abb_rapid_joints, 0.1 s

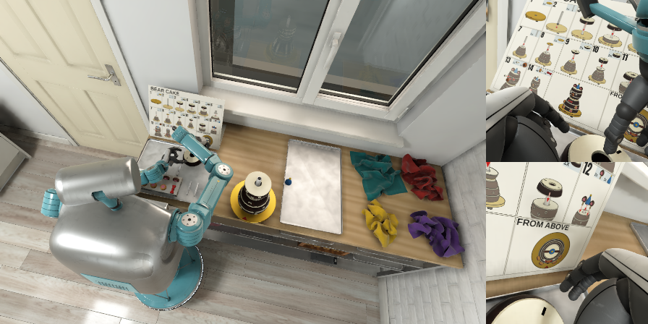R joints 77 15 -72 80 39 -108 107, 575 -112 65, -10 11 -99, 60 -78 -15, 56, tips 15 11 124, 24 83 125, 6 83 125. L joints 38 12 -63 110 -20 -78 124, 519 -38 70, 49 -63 -60, -79 -62 0, 40, tips 15 -10 124, 15 -84 125, 6 -44 74. Torso joints 259. Base. Camera -124 -408 1263, 49 3 -87, 18 -98 7
T_ROB_R: MoveAbsJ [77.0,14.6,-72.0,80.2,39.0,-107.5,106.8], vmax, fine, tool0;
T_ROB_R: g_MoveTo 56.5;
T_ROB_R: Set_thumb [15.0,11.1,124.0];
T_ROB_R: Set_index [23.5,82.6,125.3];
T_ROB_R: Set_middle [6.3,82.5,125.2];
T_ROB_L: MoveAbsJ [38.2,11.9,-62.7,110.4,-20.1,-78.2,123.9], vmax, fine, tool0;
T_ROB_L: g_MoveTo 39.7;
T_ROB_L: Set_thumb [15.0,-9.5,124.3];
T_ROB_L: Set_index [15.4,-84.5,125.0];
T_ROB_L: Set_middle [6.1,-43.9,74.4];
Set_torso [258.7];
Set_base [0.0,0.0,0.0];

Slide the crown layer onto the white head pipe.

T_ROB_R: MoveAbsJ [76.8,14.6,-72.1,80.1,38.9,-107.3,106.8], vmax, fine, tool0;
T_ROB_R: Set_thumb [15.0,10.7,124.1];
T_ROB_R: Set_index [23.6,82.4,125.3];
T_ROB_R: Set_middle [6.2,82.2,125.2];
T_ROB_L: g_MoveTo 40.0;
T_ROB_L: Set_thumb [15.1,-9.2,124.3];
T_ROB_L: Set_index [15.4,-84.6,125.0];
T_ROB_L: Set_middle [6.1,-43.3,73.7];
Set_base [-0.1,-0.2,0.0];
